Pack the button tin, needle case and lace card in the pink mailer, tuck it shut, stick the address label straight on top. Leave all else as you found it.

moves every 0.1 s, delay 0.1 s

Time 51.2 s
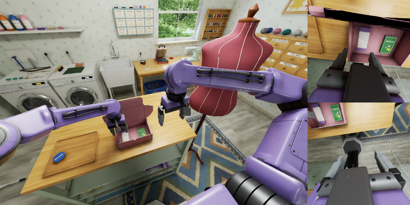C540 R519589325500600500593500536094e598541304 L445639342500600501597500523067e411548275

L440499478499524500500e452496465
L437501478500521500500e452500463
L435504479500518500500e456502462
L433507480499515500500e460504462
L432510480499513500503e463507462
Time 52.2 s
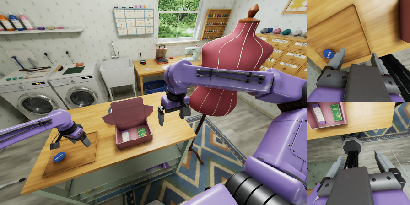C540 R519590325500600500593500536094e598541304 L393641324500600501596500473081e380554249

L432512481499512500500
L434517482499512500500
L438523484500513501500e486519477
L454531488500512501500
L472535493500511501500
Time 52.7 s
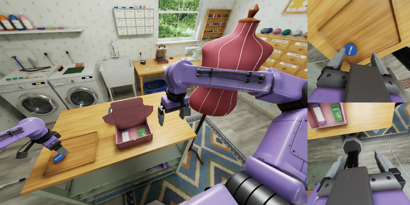C540 R519590325500600500593500536094e598541304 L365646315501600500590499457081e373561240

L488527498
L495515501500504501500
hold
hold
hold
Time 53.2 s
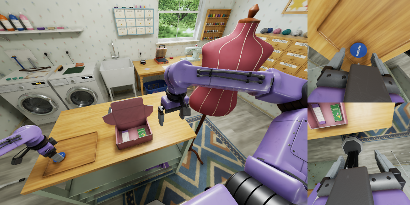C540 R519590325500600500593500536094e598541304 L358655313500600500585500448081e372566240

L499502502
hold
hold
hold
L500510502
L500519503
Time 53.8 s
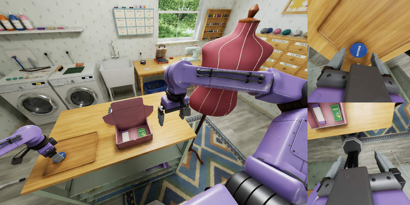C540 R519590325500600500593500536094e598541304 L358655313500600500585500448081e372566240

L499525503
L499524503
L499517502
hold
hold
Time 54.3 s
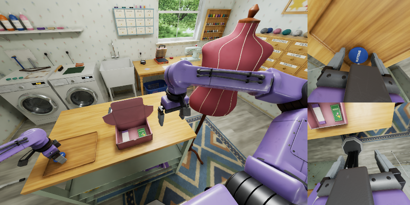C540 R519590325500600500593500536094e598541304 L359662314500600500585500448081e373569243

L498502502500500500474
hold
hold
L499502502500500500496
hold
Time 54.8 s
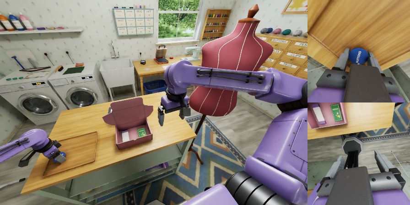C540 R519590325500600500593500536094e598541304 L358663314500600500585500448057e373570243

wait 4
L498502501
hold
hold
L500486502
L503469503e495485484
L516455508500503500500
L531453511500506500500
L549462516499510500500
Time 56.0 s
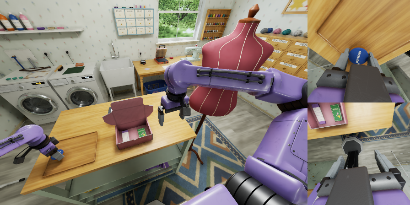C540 R519590325500600500593500536094e598541304 L361653315500600501584501446057e372566241

L560474519499512500500
L566484521499514499500e509484512
L568489522500514499500e511486515
L568491522500514499500e513488518
L569492522500513500500e516489522
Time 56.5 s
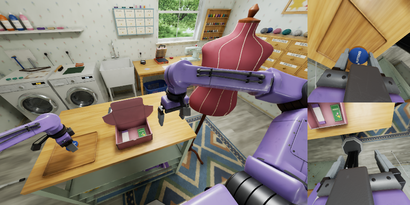C540 R519590325500600500593500536094e598541304 L386642322500600500574500432057e376558245

L569491521500514500500
L570492522500514500500
L569493523500514499500
L568495524500513499500e529492530
L568497526500513499500e532496531
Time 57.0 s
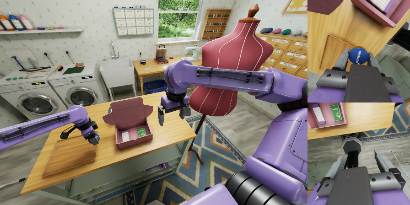C540 R519589325500600500593500536094e598541304 L415638331500600500559500419057e385555258

L568500527500513500500e535500532
L567503529500513500500e539504533
L567506531500512500500e543507532
L566507532501512499500e546510531
L564508531501511499500e548512528
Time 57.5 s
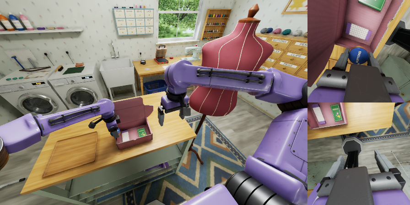C540 R519590325500600500593500536094e598541304 L443638342500600499543499410057e402557273

L555507528501510499500e543511521
L543506522501508500500e535509515
L526504515
L512503508
hold
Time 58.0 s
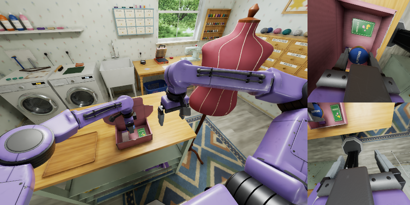C540 R519589325500600500593500536094e598541304 L462640351500600500532500405057e419563283

hold
hold
hold
hold
hold
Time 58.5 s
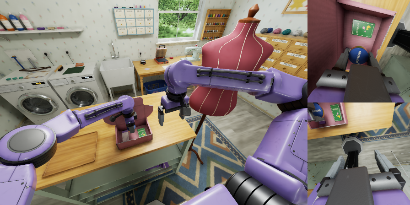C540 R519589325500600500593500536094e598541304 L462640351500600500532500405057e420564283

L500517502
L500533502
L501549502
L500553503
L501549502e503522503
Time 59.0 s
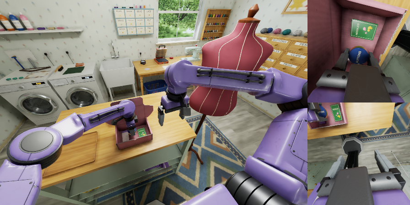C540 R519589325500600500593500536094e598541304 L463650351500600500532500405057e422568285

L500540502500500500510
L500525501500500500506
L500513502
hold
hold
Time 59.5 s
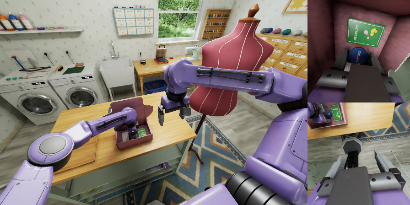C540 R519589325500600500593500536094e598541304 L463663351500600500532500405063e424576286

hold
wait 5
R495505510500493501493 L500486502
R491509519501485501486 L500469502
R488513527501479502500 L500450503
R487514531501476502493 L498441502500500500496e486460492
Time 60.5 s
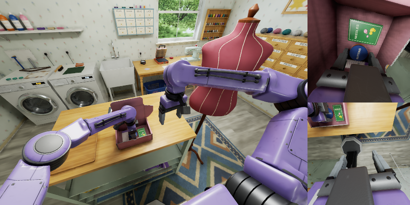C540 R517591329499600501589501545080e597541305 L463657351500600500532500405063e423574285

R487514532501476503500 L489438499500500499500e477459487
R487514531501475503493 L477440496500500498492
R486514530502475503500 L463447493500500496500
R486514530502475503492 L454453490501500495493
R485514531502476503500e493514512 L448457489501500495500
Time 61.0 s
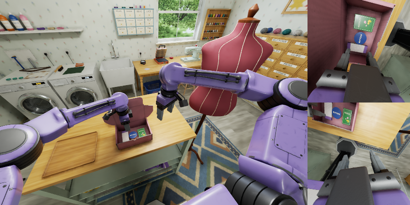C540 R512596341495600501568503573058e592546312 L455632349502600501532501405044e414560281

R486514531501476503493 L447458489501500495492
R486514531501476503500 L446458490501501495500e457482465
R487514531502475503493 L447460493501501495496e462486467
R487514531502475503500 L449467508501500495500e475495479
R487514531502476503493 L453477524501500495500
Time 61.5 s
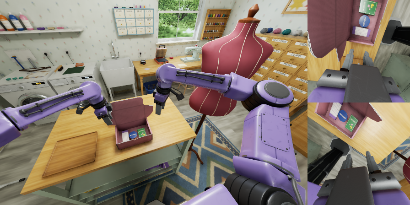C540 R507602353491600500539504592044e587551318 L434614345510599504532501405032e397552268

R487514531502476502500 L465491537500500495500
R487515532501476502495 L478501540
R486514533501475503500 L490505530
R486513534501475503500e483514511
R484511535502476503500e480515511 L499502506501500500500
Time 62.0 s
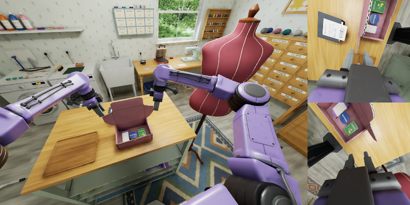C540 R501607365488599497504503600032e579556323 L422611356515599504532499405032e401556272

R482511536502476503500
R482510537502477502500
R484509535502479502500
R489507526501486502500
R494504514501493501500
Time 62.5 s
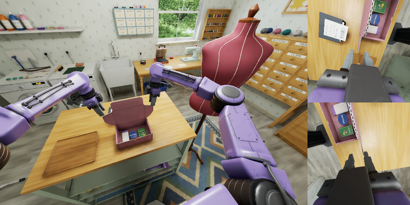C540 R495610379486599495471501596032e566562329 L422611357515599505532500405032e401556273

hold
R499500502
hold
hold
hold
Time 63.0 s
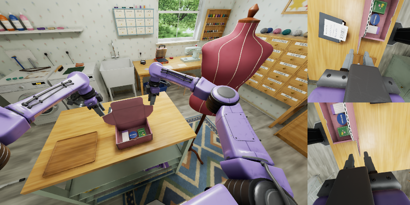C540 R494610381485599495468500595032e563563330 L422610357515599505532500405032e401557273

hold
R498514501500500500497 L501514504500500500497
R497527501500500500488 L503527505500500500488
R495537501 L504537506
R495536502e508513501 L504537506
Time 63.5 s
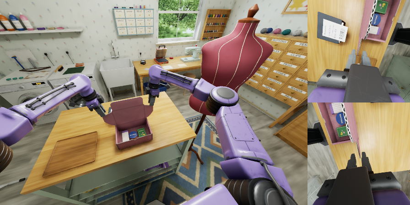C540 R493615381485599495468500595020e563564330 L423615357515599505532500405020e401558274

R496526502e509511500 L502526505
R497514501e508506500
Re508500499
R499501501500500500480 L500501501500500500480
hold
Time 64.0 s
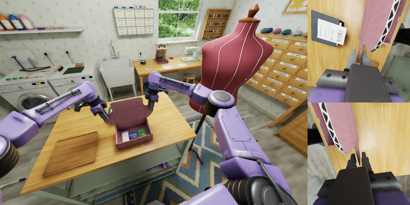C540 R492623381485599495468500595015e563569331 L424623358515599505532500405020e402562275

hold
L499502503
hold
hold
Le491503495
Le488510494
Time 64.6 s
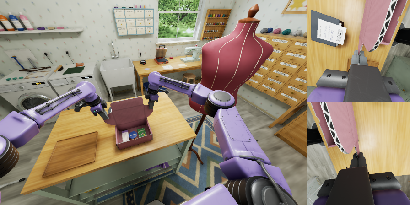C540 R492623381485599495468500595006e563569331 L424623358515599505532500405006e401561275

Le487517496
Le487519495
Le489521497
Le490521496
Le491523495
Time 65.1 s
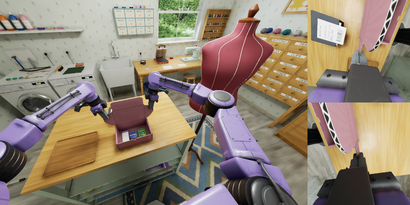C540 R492623381485599495468500595006e563568330 L424623358515599505532500405005e399569275

R499502500500506500500 L500503501500494500500
R499502497500514500500 L501504499500487500500e486508491
R500502495500521500500 L503504497500480500500e483500488
R500502493500524500500 L504504495500476500500e483495488
R499502493500525500500 L505504495499475500500e484492486
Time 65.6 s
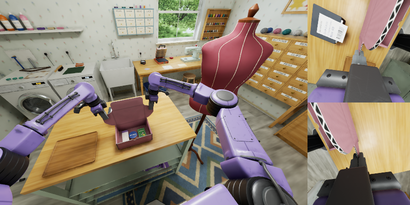C540 R493623379485599498483500599006e564568330 L424623357514599508545501411002e396575274

R498502493499525500500 L505504495499474499500e485493488
R497502493499525500500 L506504495499474500500
R497502493499525500500 L507504496499474500500
R496502492500525500500 L507504496500474500500
R495502492500525500500 L508504496500475500500
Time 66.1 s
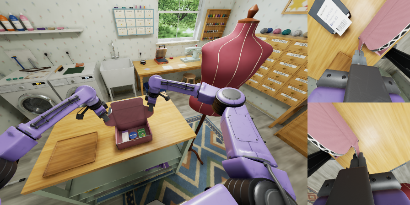C540 R493623376485599503519500598006e569564329 L427623354510599512574500432002e392573271

R494502493499525500500e508490496 L508504497500475500500e494490492
R494502494499525500500e506491496 L509504498499475500500e496491495
R493502494499525500500 L509504499499475499500
R493502494500524500500 L509504499499475499500
R493502494500524501500 L509504499500475500500
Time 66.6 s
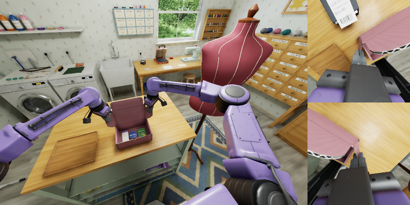C540 R491623372487599508552500585006e570560328 L430623352506599515593500463002e391570269

R492503494500524501500 L510504499500475500500
R492503494501525501500 L510504500501474500500e500487497
R492503494502525501500 L510505500502475500500e500489498
R492503493503524502500e502488496 L510505499503475500500e499489497
R492504493504524503500e503489496 L510506498505476500500e499488496
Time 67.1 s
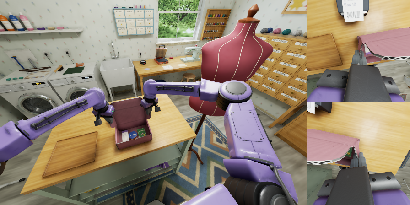C540 R489623369490598514579499562006e568556327 L434623350499598518600501498002e393566270

R493505492506523504500e505489495 L510507497507476500500e497487494
R493506491508522505500 L511508496509477501500e496487493
R495508490512520506500 L510510495512480501500
R496510488514517507500 L509512493516483502500
R499513487517512508500 L508514490519487503500
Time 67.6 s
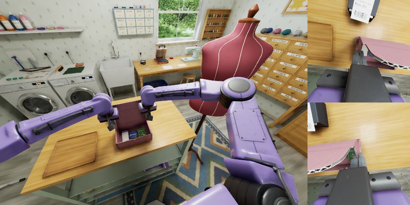C540 R487625364490595529594500533006e568552326 L438625348490595529595500530002e393562268

R501515486519508509500e514493493 L507516488521491504500
R502516487521504509500e514498495 L506518488521495506500
R503517488522502509500e512503498 L505519487521498506500e492502493
R503519489523501509500e507507501 L505520488522499507500e494506496
R504521491523501508500e502513504 L503521489522500507500e496511501
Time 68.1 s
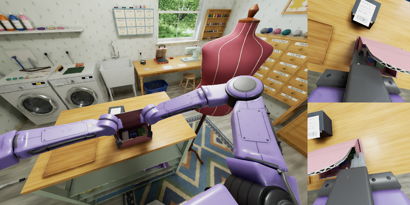C540 R488630359483581556597503525002e571550324 L441630343479581556592497539002e390560265

R503522492523500508500 L503522491523500507500e500517504
R503523493523500508500 L502523492523500508500e500525506
R503522494522500508500 L501523493522500508500e501529507
R502521496521499507500 L501521495521501508500
R501515497515499505500 L500515497515500506500
